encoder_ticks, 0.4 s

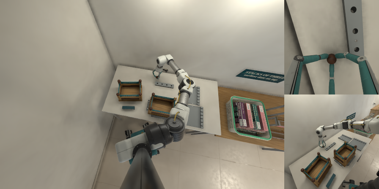R joints 61 48 -66 53 -106 79 73, 621 -426 29, 0 0 -100, -32 95 0, 25, tips 0 -18 199, 15 9 199, -18 11 199. Torso joints 454. Base. Camera 36 -30 1134, 36 -13 -92, -34 -94 0
2743,2596,1293,2648,841,2950,2880,25,0,-18,199,15,9,199,-18,11,199,454,0,0,2048

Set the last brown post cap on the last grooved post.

2694,2799,1311,2964,893,2984,2998,10,0,-8,196,2,1,195,-5,3,194,454,0,0,2048
